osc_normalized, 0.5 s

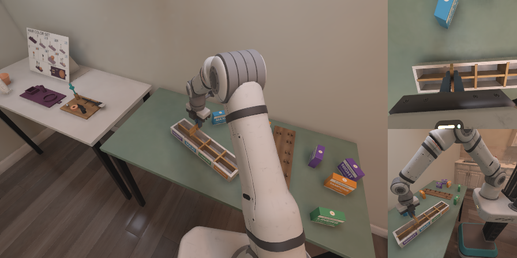R 633 233 926, 7 -5 -100, -59 -81 0, 7. Base. Camera 2 162 1588, 67 10 -74, 15 -99 0

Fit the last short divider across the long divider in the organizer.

[0.012, 0.132, -0.059, -0.005, -0.007, -0.023, 1.00, 0.000, 0.000, 0.000]
